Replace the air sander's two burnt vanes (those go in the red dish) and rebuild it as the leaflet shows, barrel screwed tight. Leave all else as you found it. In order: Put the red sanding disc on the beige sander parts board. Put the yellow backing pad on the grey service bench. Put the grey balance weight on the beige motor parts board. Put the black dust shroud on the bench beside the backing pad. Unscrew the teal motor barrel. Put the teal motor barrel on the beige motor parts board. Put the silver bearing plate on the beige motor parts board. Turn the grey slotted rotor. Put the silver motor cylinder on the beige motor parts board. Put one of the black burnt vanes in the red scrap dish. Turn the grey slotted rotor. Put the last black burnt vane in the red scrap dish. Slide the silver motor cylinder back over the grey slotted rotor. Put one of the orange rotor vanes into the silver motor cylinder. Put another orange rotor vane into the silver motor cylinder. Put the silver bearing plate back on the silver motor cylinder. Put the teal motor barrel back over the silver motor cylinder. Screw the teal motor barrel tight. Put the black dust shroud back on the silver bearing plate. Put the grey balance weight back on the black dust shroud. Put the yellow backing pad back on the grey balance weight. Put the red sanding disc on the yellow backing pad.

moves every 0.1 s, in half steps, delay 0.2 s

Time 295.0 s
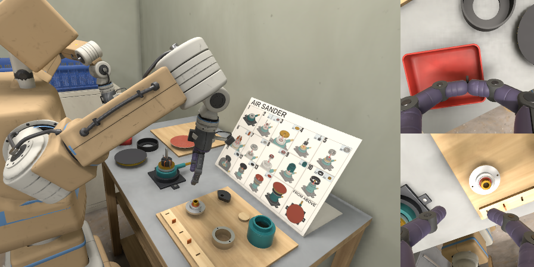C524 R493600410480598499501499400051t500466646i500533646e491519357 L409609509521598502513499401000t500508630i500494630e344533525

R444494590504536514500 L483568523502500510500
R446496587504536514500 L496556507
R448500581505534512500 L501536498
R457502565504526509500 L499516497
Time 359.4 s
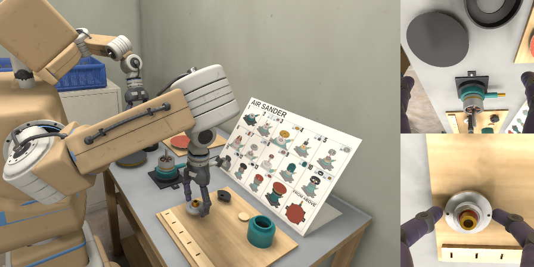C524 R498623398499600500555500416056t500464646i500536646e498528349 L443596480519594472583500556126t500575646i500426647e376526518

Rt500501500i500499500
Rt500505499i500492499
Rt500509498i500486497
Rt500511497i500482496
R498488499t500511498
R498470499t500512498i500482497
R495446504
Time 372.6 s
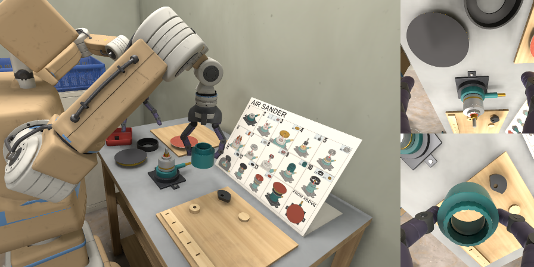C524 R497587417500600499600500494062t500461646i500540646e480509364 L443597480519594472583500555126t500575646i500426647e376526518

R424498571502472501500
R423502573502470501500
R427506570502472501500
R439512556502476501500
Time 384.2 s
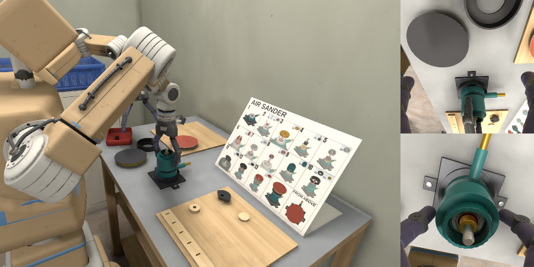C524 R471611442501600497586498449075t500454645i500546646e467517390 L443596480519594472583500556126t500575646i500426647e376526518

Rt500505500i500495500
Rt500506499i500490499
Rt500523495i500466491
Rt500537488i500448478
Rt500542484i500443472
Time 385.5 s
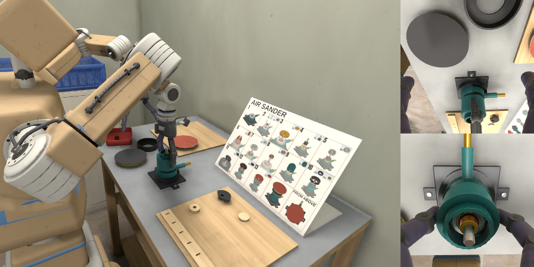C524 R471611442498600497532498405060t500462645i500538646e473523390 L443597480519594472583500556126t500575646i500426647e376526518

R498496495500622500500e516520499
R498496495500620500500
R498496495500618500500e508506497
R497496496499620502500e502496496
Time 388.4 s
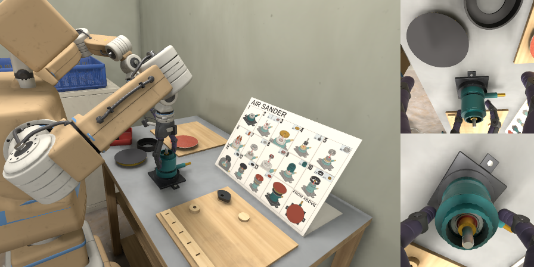C524 R471611442502600502520498598076t500454646i500546646e476525388 L443596480519594472583500555126t500575646i500426647e376526518

R500498496500380500500e489482494
R499498497502382501500
R499498497502378501500
R499496497500378500500e481482501
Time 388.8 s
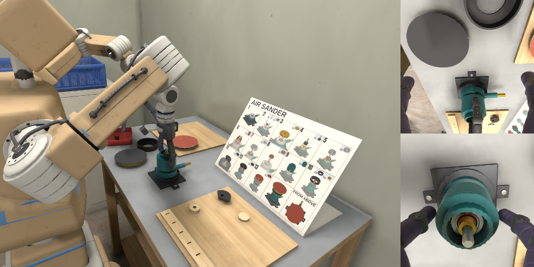C524 R471611442500600503435497576076t500454646i500546646e475521387 L443597480519594472583500556126t500575646i500426647e376526518

R500496496501382498500
R500496496500380500500
R499498497500380500500
R500498500502378501500e496506507
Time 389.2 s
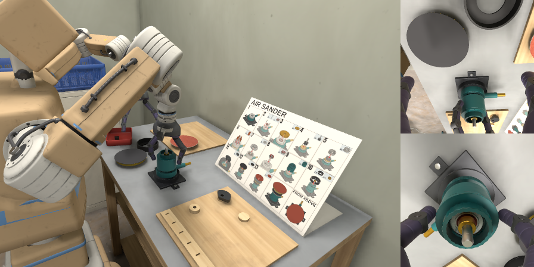C524 R471611442497600502400497497076t500454646i500546646e471517387 L443596480519594472583500556126t500575646i500426647e376526518

R499498497502378501500e503512506
R500498496500380500500e500510509
R499496497501378498500e494506511
R498498499503380499500e494506511
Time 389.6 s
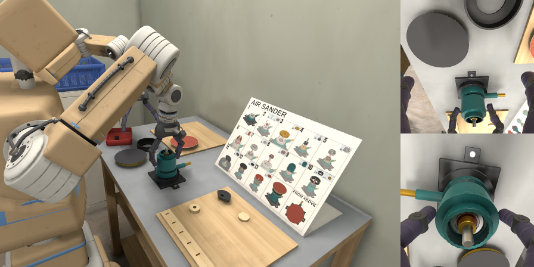C524 R471611442496600499441497419076t500454646i500546646e469518388 L443597480519594472583500556126t500575646i500426647e376526518

R499498497500378500500e494506511
R499498497500378500500e495506509
R497498496502380501500e496506507
R499498497503378499500e497504505
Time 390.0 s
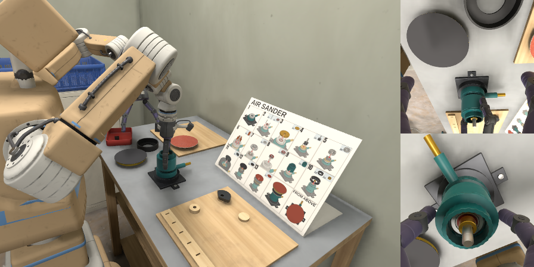C524 R471611442498600497525498403076t500454646i500546646e468518390 L443596480519594472583500556126t500575646i500426647e376526518

R499496497501380498500e497502505
R499498497500388500500t500505500i500495500
R499498497500428500500e498502504
R500496496500476500500t500505500i500495500
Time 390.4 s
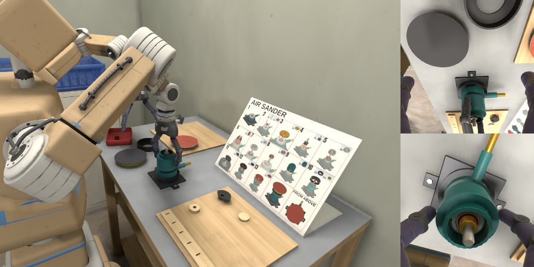C524 R471611442501600497591498459074t500454646i500545646e467518390 L443596480519594472583500555126t500575646i500426647e376526518

R500498496t500505500i500495500
R499498497500500500500t500505500i500495500
Rt500500501i500495500
Rt500508500i500488499
Rt500524495i500465491
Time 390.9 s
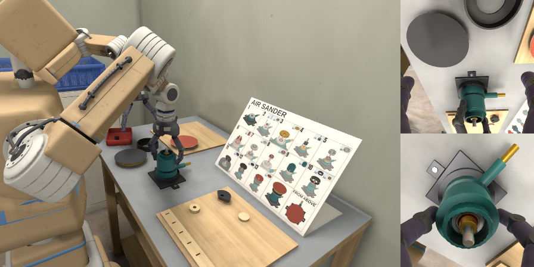C524 R471611442501600497595498469064t500460646i500540646e467518390 L443597480519594472583500556126t500575646i500426647e376526518

Rt500539487i500447477
Rt500542484i500443472
R499498497500508500500t500543483i500442470
R499498497500550500500
R500496496500596500500
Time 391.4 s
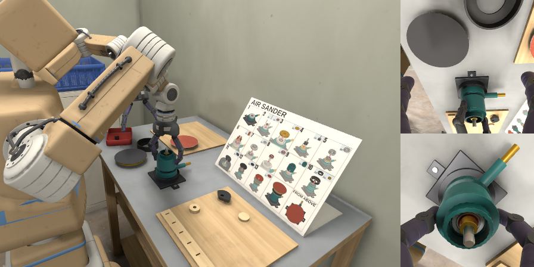C524 R471611442501600497593498463059t500462646i500538646e468518390 L442596480519594472583500556126t500575646i500426647e376526518

R500496496500618500500
R500498496500620500500
R500498496500622500500
R500496496500622500500
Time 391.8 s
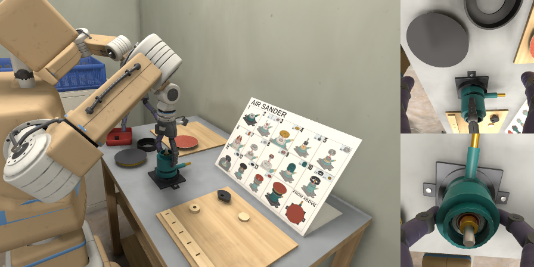C524 R471611442498600497543498410059t500462646i500538646e472523390 L443597480519594472583500556126t500575646i500426647e376526518

R500496496500618500500
R500498496498622499500e511512497
R498498495498622499500e505502496
R498496495500618500500
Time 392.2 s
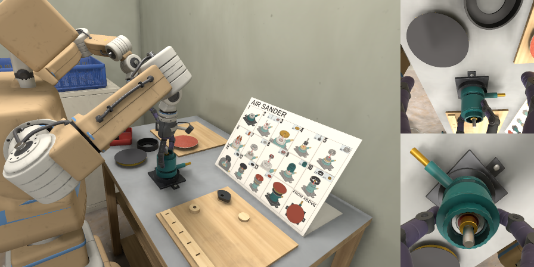C524 R471611442497600499455498411059t500462646i500538646e477527389 L443597480519594472583500556126t500575646i500426647e376526518

R498496495500620500500e510506494
R498498495500622500500e502496496
R497498496500620500500e501498498
R497496496499620502500e501500498
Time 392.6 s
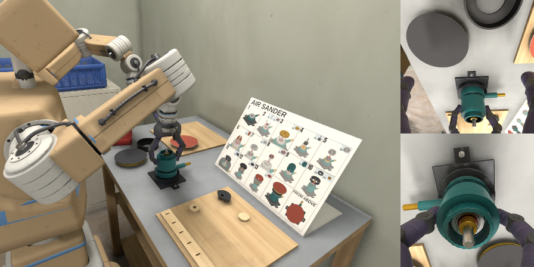C524 R472611442497600502402498479059t500462646i500538646e479527388 L443596480519594472583500556126t500575646i500426647e376526518

R497498496499620502500e500502500
R497498496500620500500e499502502
R497496496500620500500e496500503
R497496496500622500500e493498505
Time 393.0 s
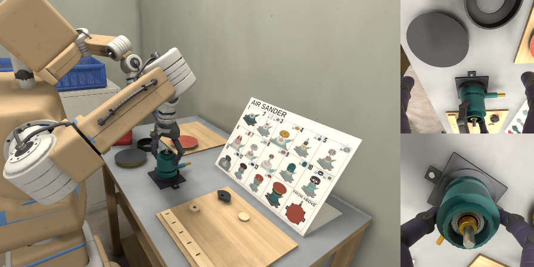C524 R472611442499600503422498563059t500463646i500538646e479527387 L443597480519594472583500555126t500575646i500426647e376526518

R496498498500620500500e494500508
R496498498500622500500e491498509
R498496499500622500500
R498496499500614500500t500533490i500452482e494504508
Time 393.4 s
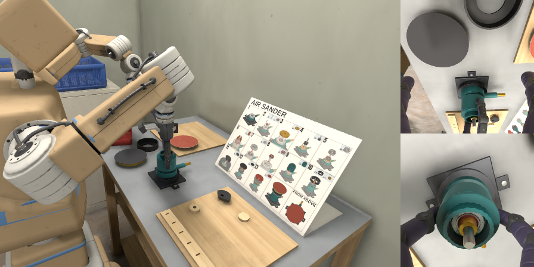C524 R471611442502600502501498600059t500463646i500538646e477526388 L443596480519594472583500555126t500575646i500426647e376526518

R499498497502570501500t500512498i500482497
R499498497502526501500t500499500i500501500
R499496497500504500500t500497500i500503500
Rt500495500i500504500
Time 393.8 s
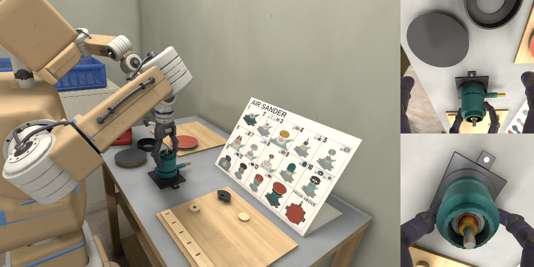C524 R471611442503600501553498585063t500460646i500540646e477527389 L443597480519594472583500556126t500575646i500426647e376526518

R499498497t500493500i500506500
hold
Rt500497500i500503500
hold
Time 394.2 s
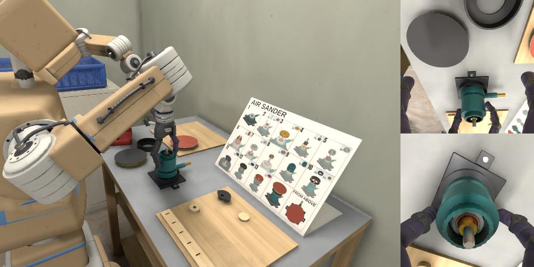C524 R471611442503600501552498585074t500454646i500545647e477527389 L443597480519594472583500556126t500575646i500426647e376526518

hold
R499498497500450500500
R499498497500400500500e492482494
R500496496500380500500
R500496496500378500500
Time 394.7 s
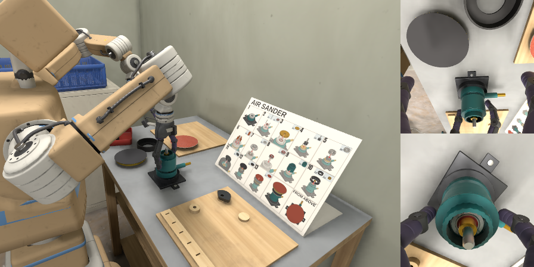C524 R471611442502600502520498598076t500453646i500546647e476525388 L443597480519594472583500555126t500575646i500426647e376526518

R499498497502380501500e489480494
R499498497502380501500
R499496497500378500500
R499498497500382500500
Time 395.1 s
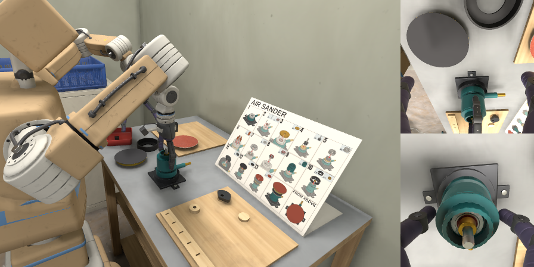C524 R471611442500600503435497576076t500453646i500546647e474520386 L443596480519594472583500556126t500575646i500426647e376526518

R499498497502382501500
R500496496502380501500
R500496496501380498500e489498508
R499498497501378498500e494506511
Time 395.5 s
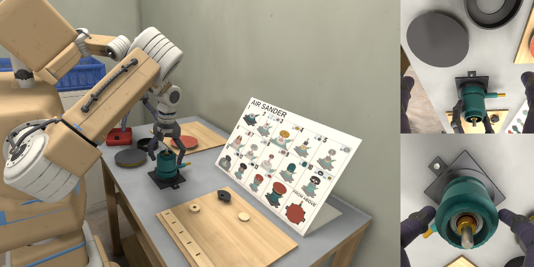C524 R471611442497600502401497485076t500453646i500546647e471517386 L443597480519594472583500556126t500575646i500426647e376526518

R498498499500380500500e496510512
R499498497500378500500e497510510
R499498497502382501500e497508510
R499498497500382500500e493504510
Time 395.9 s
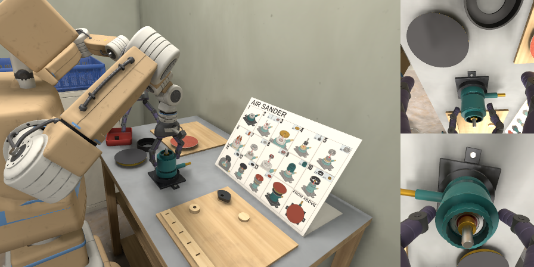C524 R471611442497600499441497419076t500453646i500546647e470518388 L443597480519594472583500556126t500575646i500426647e376526518

R499498497501380498500e494506511
R499498497503378499500e495506509
R499498497500376500500e494504508
R499496497500378500500e492502507
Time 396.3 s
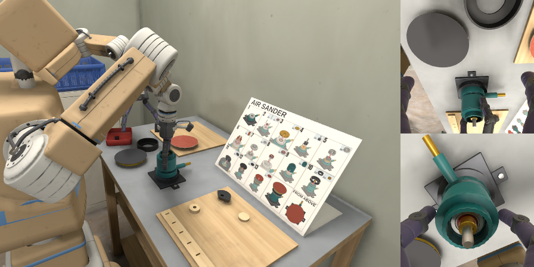C524 R471611442498600497526498403076t500453646i500546647e469518389 L443597480519594472583500555126t500575646i500426647e376526518

R499496497500380500500e495500504
R499498497500388500500t500506500i500495500e501504503
R499498497500428500500
Ri500495500
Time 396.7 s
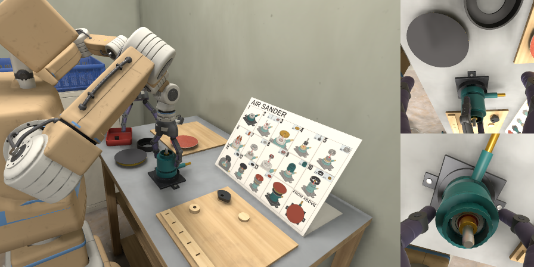C524 R471611442501600497590498458074t500454646i500545647e468518390 L443596480519594472583500556126t500575646i500426647e376526518

Rt500505500i500495500
Rt500500501i500495500
Rt500501500i500498500
R499498497502500501500t500516498i500476496
Rt500533491i500455485
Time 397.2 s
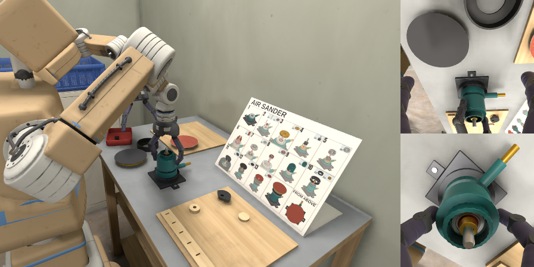C524 R471611442501600497595498469066t500458646i500540647e467518390 L443597480519594472583500556126t500575646i500426647e376526518

R497498496500508500500t500543484i500442472
R497498496500550500500
R499496497500594500500t500543483i500442470
R500496496500616500500t500542484
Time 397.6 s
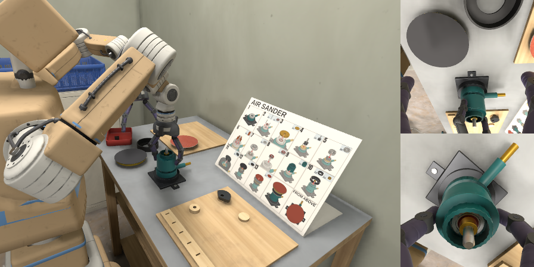C524 R471611442501600497589498454060t500462645i500539646e469519390 L443597480519594472583500556126t500575646i500426647e376526518

R500498496500622500500
R500496496500622500500
R500496496500620500500
R500496496500620500500
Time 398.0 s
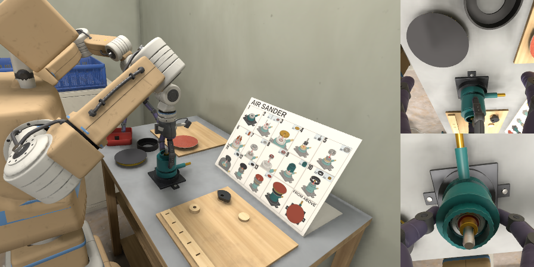C524 R471611442498600497521498402060t500462645i500539646e474524390 L443597480519594472583500556126t500575646i500426647e376526518

R498496495500622500500e513512498
R498496495500622500500e506504497
R497496496500618500500e506504497
R497496496499622502500e506504497
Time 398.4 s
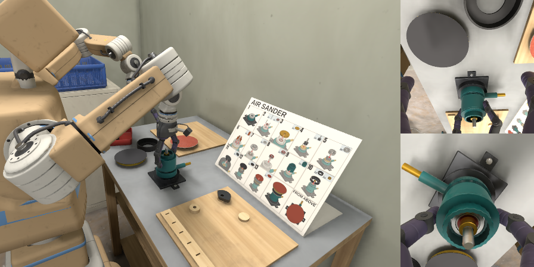C524 R471612442497600500429498430060t500462645i500538646e477527389 L443597480519594472583500556126t500575646i500426647e376526518

R497496496499622502500e504500497
R497496496500622500500e504502497
R497496496500622500500e503502499
R497496496500618500500e500500500
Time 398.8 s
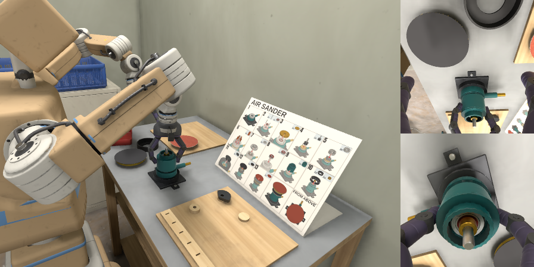C524 R471612442498600502400498502060t500462645i500539646e479527387 L443597480519594472583500555126t500575646i500426647e376526518

R497496496500620500500e497498501
R497496496500622500500e496500503
R499496497499620502500e493498505
R499496497500622500500e492498507
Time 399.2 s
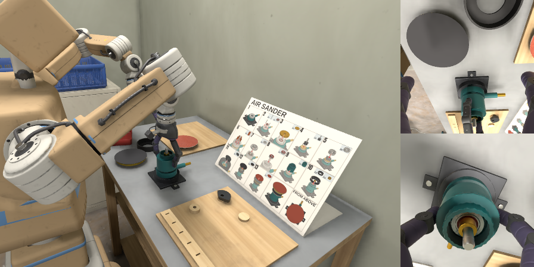C524 R471612442500600503438498579060t500462645i500539646e479527387 L443597480519594472583500556126t500575646i500426647e376526518

R499496497500622500500e494500508
R499496497500620500500e492500507
R499496497500614500500t500533490i500453482
R499496497500570500500t500512498i500482497e496506507
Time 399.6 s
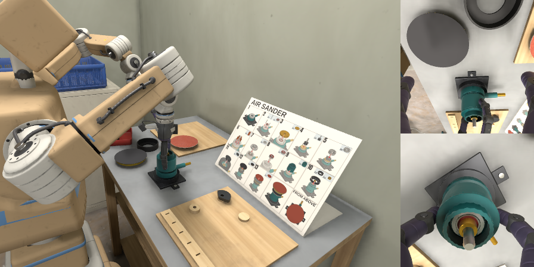C524 R471612442502600501523498597060t500462645i500539646e477526389 L443597480519594472583500555126t500575646i500426647e376526518

R499496497500524500500t500499500i500501500
Rt500497500i500503500
Rt500495500i500504500
Rt500494500i500506500
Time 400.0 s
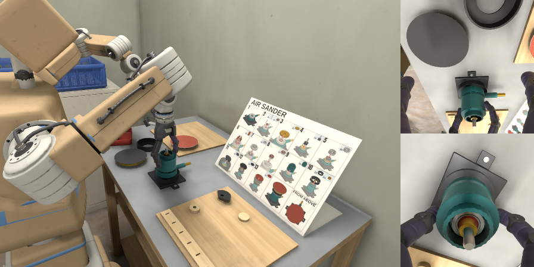C524 R471612442503600501552498585065t500459646i500541647e477527389 L443596480519594472583500556126t500575646i500426647e376526518

hold
Rt500498500i500503500
hold
Ri500499500
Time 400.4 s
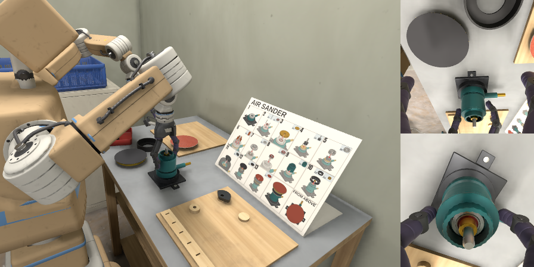C524 R471611442503600500552498585075t500454646i500546647e477527389 L443597480519594472583500556126t500575646i500426647e376526518

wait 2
R499498497502452501500
R499498497502400501500
R500498496500380500500e493480492
R500498496500380500500
R499498497503378499500
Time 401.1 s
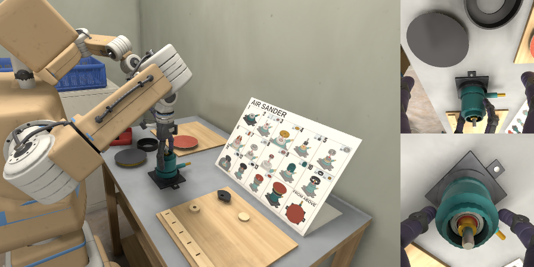C524 R471612442501600502486498599075t500454646i500545647e476524388 L443596480519594472583500555126t500575646i500426647e376526518

R499498497502380501500e487480495
R500498496500380500500
R499496497500378500500
R499496497500378500500
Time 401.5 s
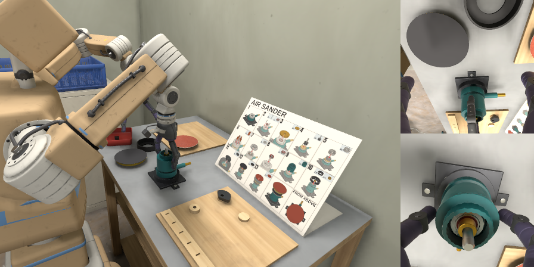C524 R471612442499600503420497560075t500454646i500545647e473520387 L443597480519594472583500556126t500575646i500426647e376526518

R499496497502378501500
R499498497502378501500e490496506
R499498497503378499500e495504509
R499498497501380498500e500510509
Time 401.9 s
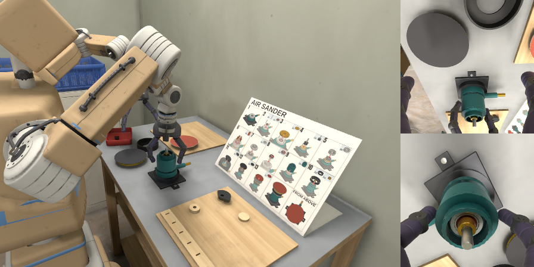C524 R471612442496600501403497475075t500454646i500545647e470517387 L443596480519594472583500556126t500575646i500426647e376526518

R499498497500378500500e497510510
R499496497500380500500e494506511
R499496497501378498500e494506511
R499498497500378500500e494508511
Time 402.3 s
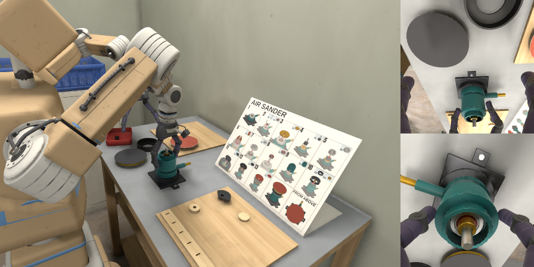C524 R471612442497600499459497409075t500454646i500545647e470518389 L443597480519594472583500556126t500575646i500426647e376526518

R499500497500380500500e494506508
R499498497502380501500e495502506
R499496497502378501500e495500504
R499498497500380500500e495502504
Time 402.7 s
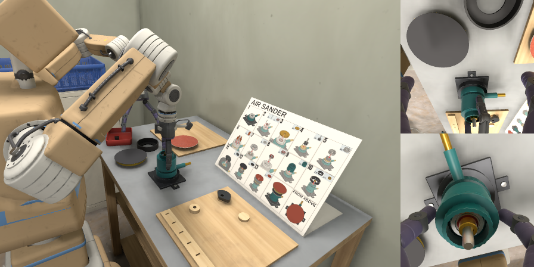C524 R471612442499600497547498412075t500454646i500545647e468519390 L443597480519594472583500556126t500575646i500426647e376526518

R499498497501388498500t500505500i500495500e496502503
R499498497501430498500
R499496497500476500500t500505500i500495500
Rt500505500i500495500
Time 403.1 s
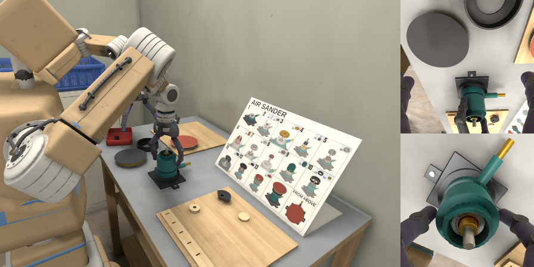C524 R471612442502600497594498467068t500457646i500542647e467518390 L443597480519594472583500556126t500575646i500426647e376526518

Rt500505500i500495500
Rt500501500i500498500
Rt500516498i500476496
Rt500531491i500455484
R500498496502508501500t500542484i500442471
R499498497500550500500i500443472
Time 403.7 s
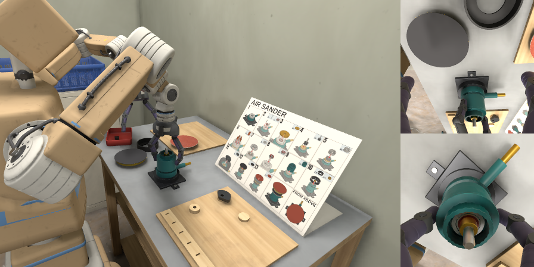C524 R471611442501600497595498468061t500461646i500538647e467518390 L443597480519594472583500556126t500575646i500426647e376526518

R499498497500594500500t500543483i500442470
R499498497500614500500i500442471
R500498496500622500500t500542484
R500498496500622500500
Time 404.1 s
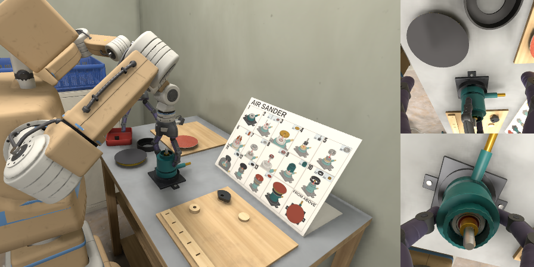C524 R471612442499600497562498422059t500462645i500538646e471521390 L443597480519594472583500556126t500575646i500426647e376526518

R500498496500620500500
R500498496500620500500
R498498495498618499500e513516500
R498498495500620500500e508506497
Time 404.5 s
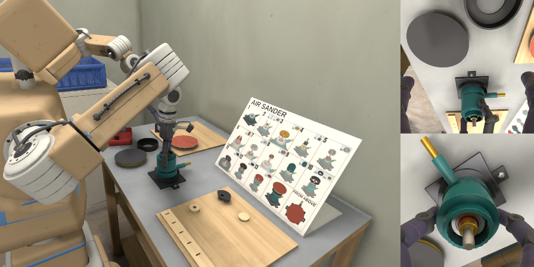C524 R471612442497600499477498403059t500462645i500538646e476527389 L443597480519594472583500556126t500575646i500426647e376526518

R498498495500620500500e507504495
R498498495499622502500e505502496
R497498496499620502500
R497498496500620500500e505504498
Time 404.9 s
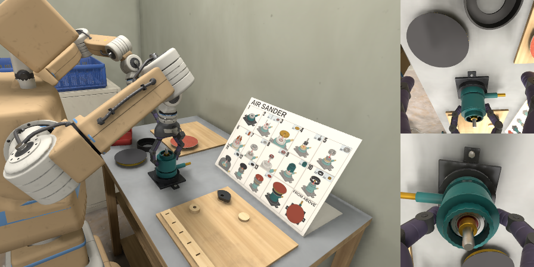C524 R472612442497600501410498457059t500462645i500538646e478527388 L443597480519594472583500556126t500575646i500426647e376526518

R497498496500620500500e501498498
R497498496500622500500e500500500
R497498496499620502500e499502502
R497498496499620502500e495498504
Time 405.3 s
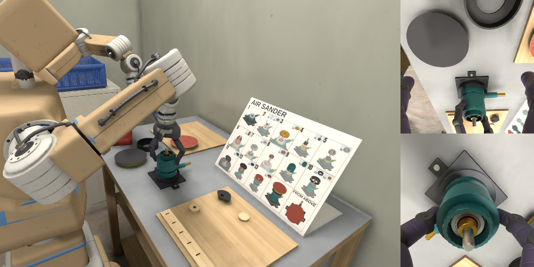C524 R471612442499600503410498545059t500462645i500538646e479528387 L443597480519594472583500555126t500575646i500426647e376526518

R497498496500622500500e495500506
R498498499500620500500e495502506
R498498499502620501500e492498507
R499498497500622500500
